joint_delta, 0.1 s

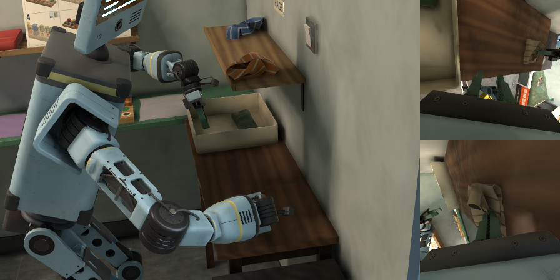R joints 70 51 -69 86 -58 54 -1, 490 -184 22, 0 82 -58, 13 -57 -81, 3. L joints 69 71 -54 130 -97 62 45, 411 227 139, 21 -49 -85, -17 -87 46, 31. Torso joints 433. Base. Camera 252 -1578 994, 8 89 -45, 99 -13 -8

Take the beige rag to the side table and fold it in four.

R501501500501500500501515 B500500500
